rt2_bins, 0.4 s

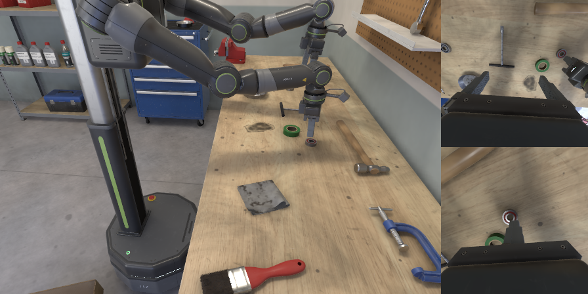R 688 -104 50, 8 -2 -100, -27 -96 0, 0. L 680 103 202, -9 0 -100, 0 -100 0, 110. Camera 462 -931 543, -9 82 -57, 99 10 0

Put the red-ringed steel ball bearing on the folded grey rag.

0 135 133 119 123 112 128 101 128 128 128 128 128 128 0
